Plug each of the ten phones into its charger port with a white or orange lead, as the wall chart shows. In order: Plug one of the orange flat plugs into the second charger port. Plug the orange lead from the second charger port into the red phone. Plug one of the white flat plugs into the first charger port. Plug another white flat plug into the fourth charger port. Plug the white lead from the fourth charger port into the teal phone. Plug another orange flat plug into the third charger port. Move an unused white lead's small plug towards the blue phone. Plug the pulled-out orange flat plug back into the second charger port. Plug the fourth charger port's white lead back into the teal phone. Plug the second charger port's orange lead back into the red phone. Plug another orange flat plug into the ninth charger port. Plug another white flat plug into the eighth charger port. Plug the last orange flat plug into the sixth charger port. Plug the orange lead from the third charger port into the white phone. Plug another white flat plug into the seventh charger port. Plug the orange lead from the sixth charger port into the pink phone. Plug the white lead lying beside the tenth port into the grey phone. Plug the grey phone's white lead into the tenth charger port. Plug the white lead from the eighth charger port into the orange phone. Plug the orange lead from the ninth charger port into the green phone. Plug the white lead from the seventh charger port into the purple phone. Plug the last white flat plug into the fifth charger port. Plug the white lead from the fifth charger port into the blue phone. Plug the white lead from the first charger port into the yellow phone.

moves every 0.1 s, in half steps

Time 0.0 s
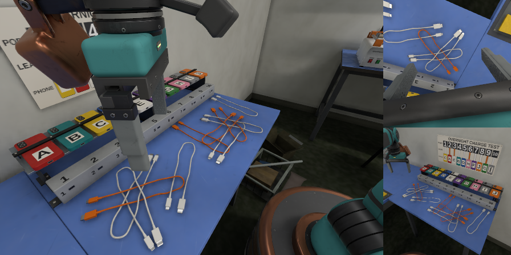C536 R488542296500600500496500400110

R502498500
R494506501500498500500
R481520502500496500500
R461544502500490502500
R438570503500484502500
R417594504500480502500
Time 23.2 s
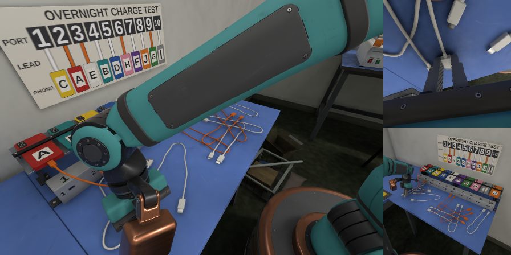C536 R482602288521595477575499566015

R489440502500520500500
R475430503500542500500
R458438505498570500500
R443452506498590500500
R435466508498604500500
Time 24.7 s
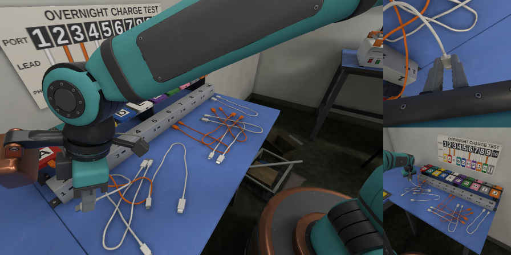C536 R448584295471594483544498410015

R434478522501614506500
R436476523503614507500
R436478523503612505500
R439480523503610505500
R442486520503602505500
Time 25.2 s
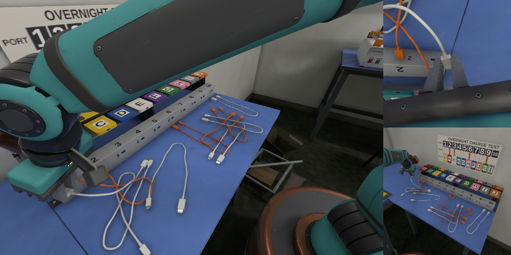C536 R436580299465593509473499404015

R455510517503584503500
R468540513503562503500
R482568508
R492582507
R503574515
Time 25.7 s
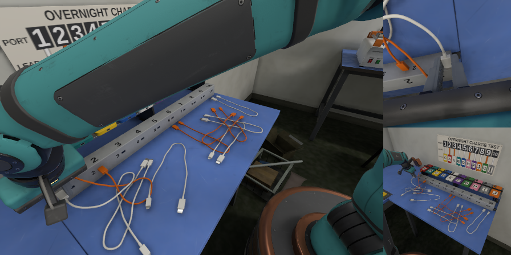C536 R430590301469593521443500418015

R508560526500502500500
R511534535
R512518538
R508506526
R507500516
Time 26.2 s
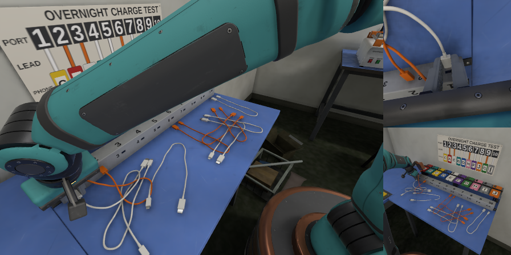C536 R432596307469593521442499418015

hold
hold
hold
hold
hold
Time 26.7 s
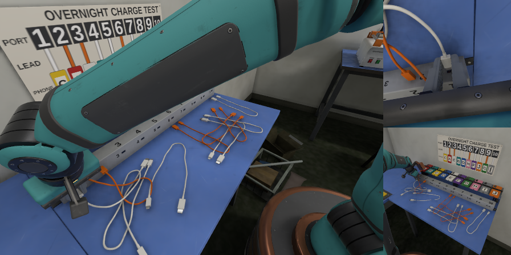C536 R432596307469593521442500418015

hold
hold
hold
hold
R500496502500502500500
R497496503498506498500
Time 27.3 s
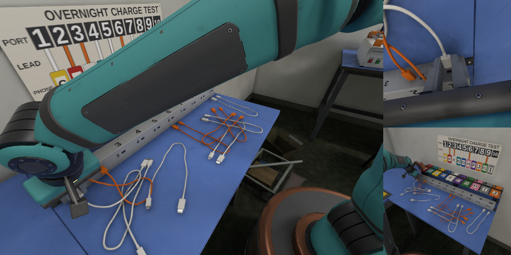C536 R432596307469593521442500419015

R492494507
R490496508
R488496510500502498500
R490496510
R488498510
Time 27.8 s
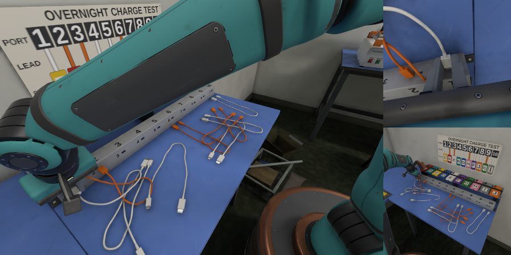C536 R430596309472594521440500420015

R487498511
R487498511
hold
hold
hold
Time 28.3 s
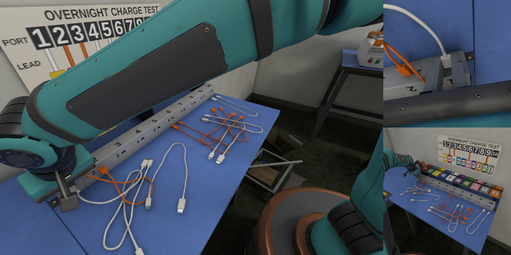C536 R429596310472594521440500420015

hold
hold
R497498503502500502510
R500498502
hold
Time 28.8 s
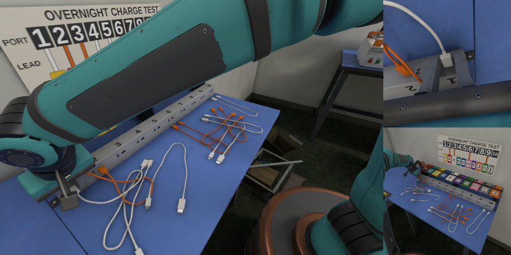C536 R428596310472593522440500420025

R507494495
R510480494
R514462491
R520438486
R526418483
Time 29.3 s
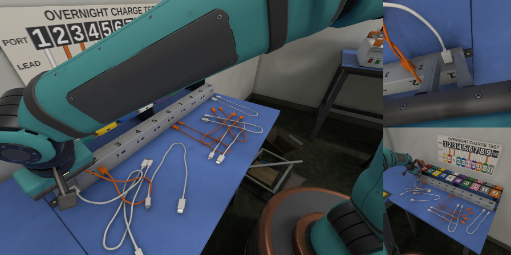C536 R430590309471593522440500420025

R530402492500508500500
R535398508500520500500
R553434536500546500500
R574478562500574500500
R593522580502594500500
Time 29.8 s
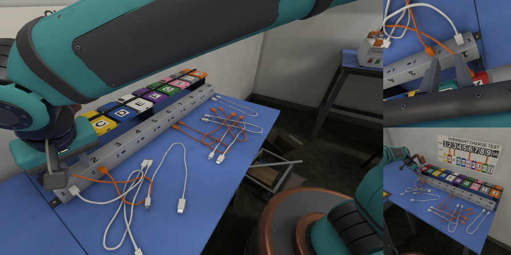C536 R439578313477593528423500437025

R601544588502606500500
R605552589504608501500
R604554587504608501500
R597554579504598501500
R584550566504586499500
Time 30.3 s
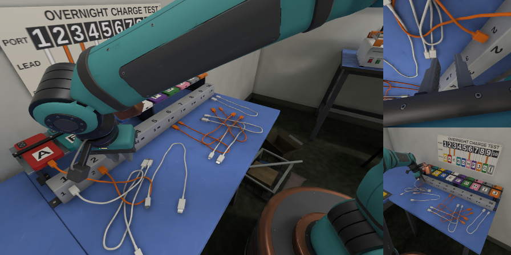C536 R458588329499593537400499499025

R561546548502562498500
R541540530502540498500
R521528515
hold
hold
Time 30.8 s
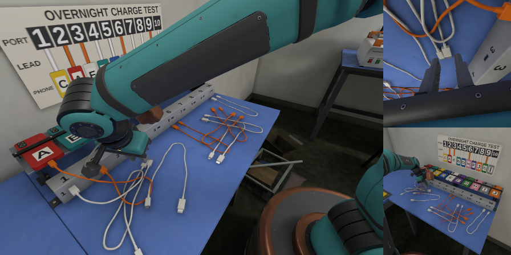C536 R464594334508592538402499522025

R504500501
hold
hold
R505504513
R508508528500500498500
R511516550
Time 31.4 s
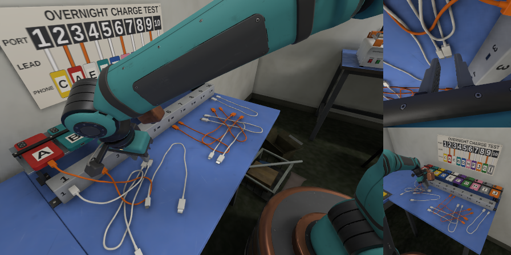C536 R465595336508592538402500522025

R515522563
R515526563502500498500
R513530552
R510530537
R507530522
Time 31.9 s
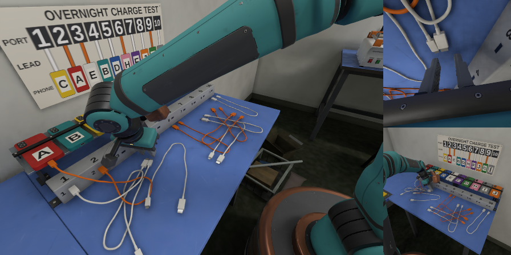C536 R467600346509592538402501522025

R503522503
R499512487
R495502474
R495498468
R493498466
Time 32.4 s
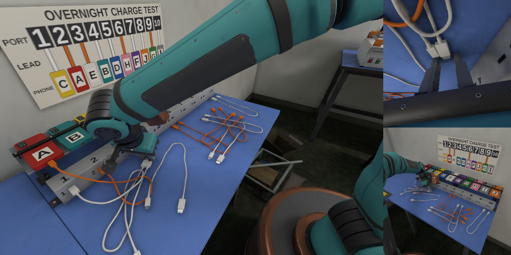C536 R466603343509592539402501522025

R493498466
R495498468
R494498470
R497498479
R499498487
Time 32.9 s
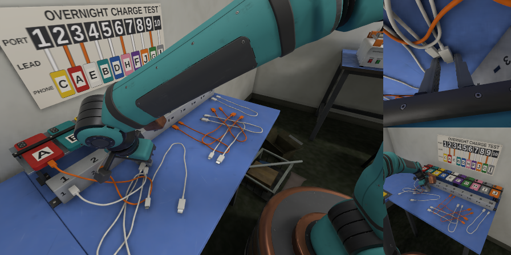C536 R465603338509592539402501522025

hold
R502498498500500500475
hold
hold
hold
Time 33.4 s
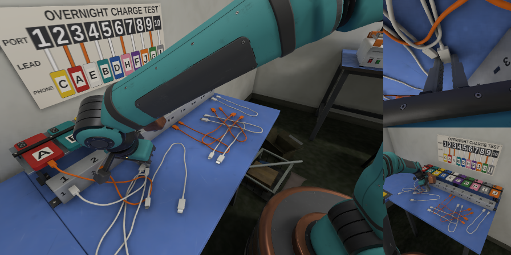C536 R465603338509592539402501522015

hold
hold
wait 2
R502500498
hold
hold
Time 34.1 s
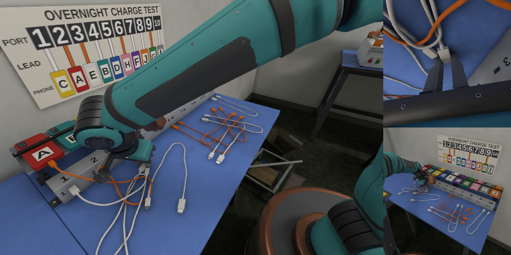C536 R465603338509592539402500522015

hold
R502480498
R502462500500496500500
R504442511500476500500
R505436524500452502500
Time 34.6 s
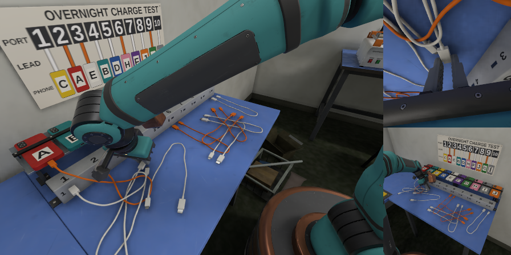C536 R465599338508592539402501519015

R506448538500424500500
R508466549500404502500
R507482553502392502500
R509490553502386502500
R510492549502388502500
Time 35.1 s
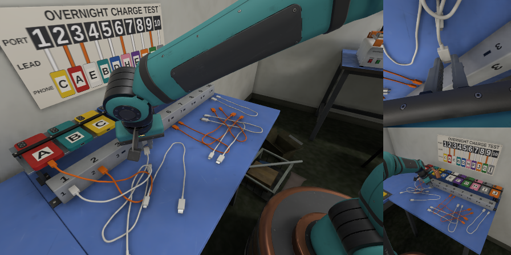C536 R466593346486592536407501462015

R510496547502396502500
R503506540502418502500
R497518534502440502500
R483520529
R476516525500482502500
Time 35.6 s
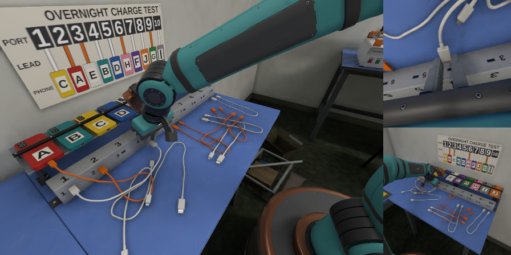C536 R466595354469592525439501421015

R480508518
hold
hold
hold
hold
hold
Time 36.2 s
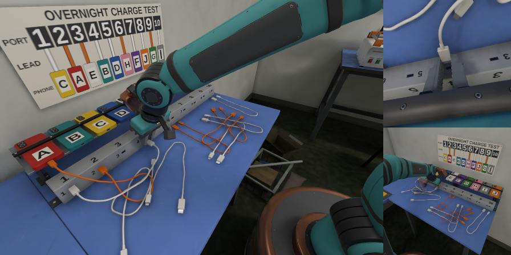C536 R463596356467592523442500419015

hold
R500496498
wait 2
R510500492
R520504486
R525516481500498500500
R525528481
R520536486
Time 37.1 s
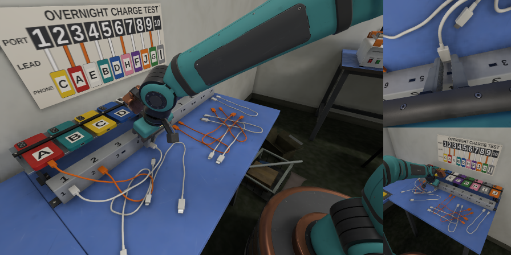C536 R466598354467592523442500418015

R512532492
R507522497
hold
hold
hold
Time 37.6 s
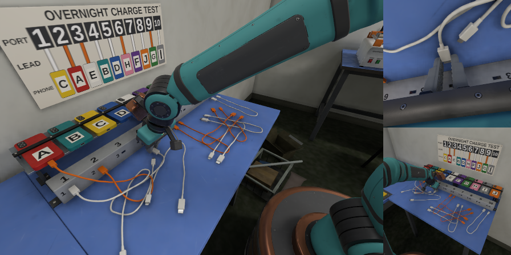C536 R467602353467592523442500418015

hold
R502498498500500500510
R502498498500500500506
hold
R500498498500500500497
hold
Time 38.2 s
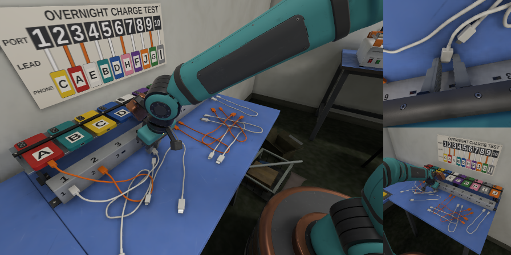C536 R467603353467592523442500418020

hold
R507498495
R519498488
R527500481500500500490
R524500483500500500490
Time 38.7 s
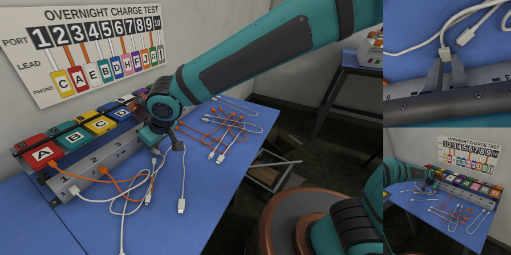C536 R469603352468592523442500418015

R515498489500500500492
R507498495500500500492
R502498498500500500492
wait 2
R500480500
R495462505
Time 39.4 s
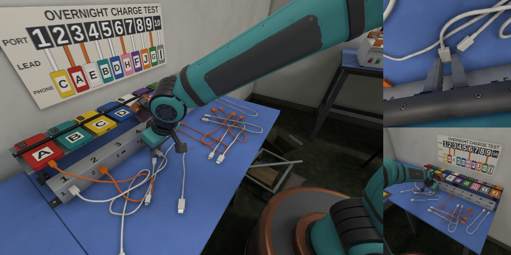C536 R471603351468592523442500418015

R480448516502496502500
R466450525503496505500
R456466531503496505500
R459482530
R470492522
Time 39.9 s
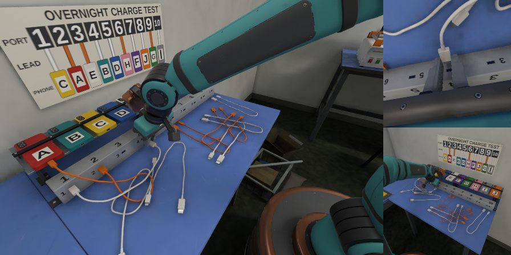C536 R465595355466591523444500417015

R485496511
hold
hold
hold
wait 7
R516500502
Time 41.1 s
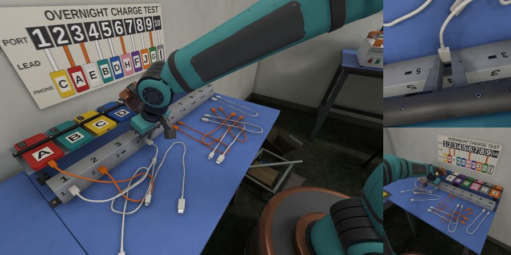C536 R463595356465591524444500417015

R532506505500498502500
R551518511
R560528515501498504500
R550536515
R533536509
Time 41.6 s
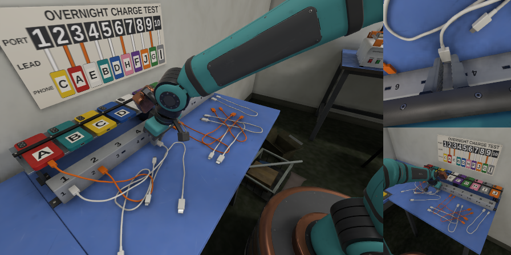C536 R471599359463590523445499417015

R514528503
hold
hold
hold
hold
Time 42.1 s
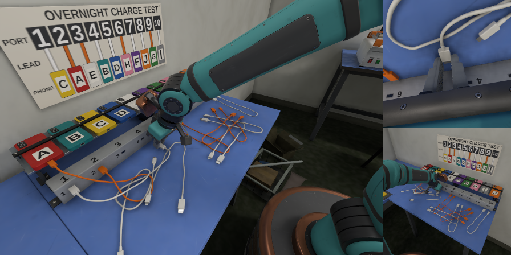C536 R472602359463590523445499417015

R502498498500500500510
R502498498500500500505
hold
hold
R505498497
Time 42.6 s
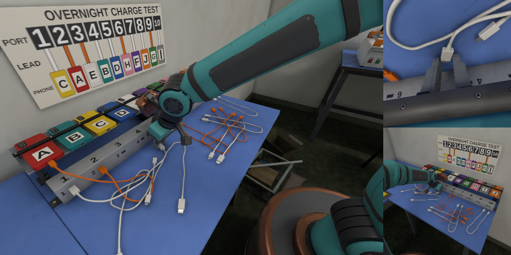C536 R472603359463590523445499417020

R517498489
R524498485502500498490
R522498484502500498490
R512500490502500498492
R505498495500500500492
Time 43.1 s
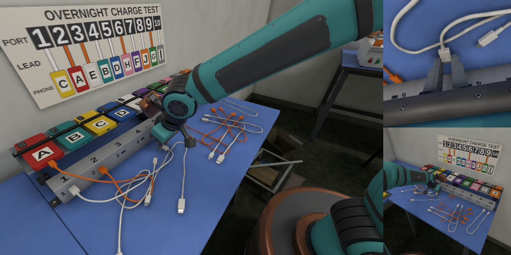C536 R475603357464590524445500417015

R503500497500500500492
hold
R502498498
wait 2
R503498503500512500500
R507496508500524500500
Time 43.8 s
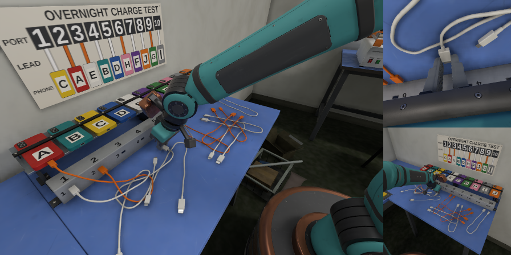C536 R475603357464590525443500418015

R510494512500544500500
R513494517500556500500
R512492519500562500500
R513494517500558500500
R511496515500552500500
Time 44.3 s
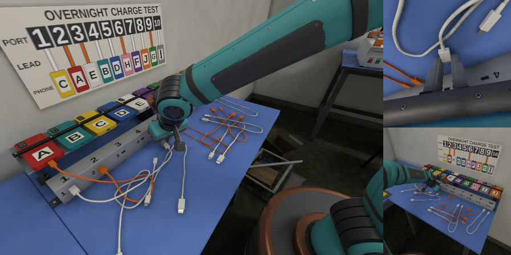C536 R477602360475590535418499443015

R511498513502546498500
R510500510502542498500
R510500510500540498500
R510500510500540500500
R510500510500540500500
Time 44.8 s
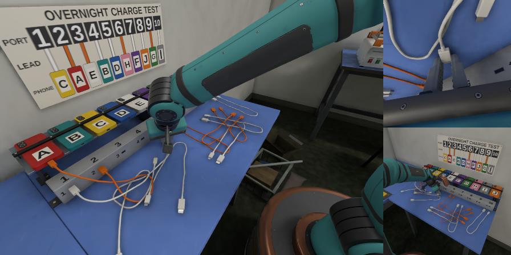C536 R479602362486590541405500467015

R510500508500536500500
R509500506500532500513
R505500503
hold
R502498500
